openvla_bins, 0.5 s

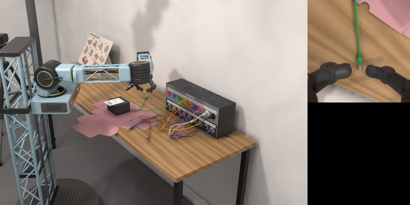R -63 -83 2613, 2 76 65, -96 -16 22, 23, tips 0 -24 158, 30 125 157, 0 22 160, -30 124 157. Base. Camera 1112, 0 -91 -42

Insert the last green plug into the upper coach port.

127 122 157 127 112 121 38 128 128 128 128 128 128 128 128 128 128 128 128 128 128 128
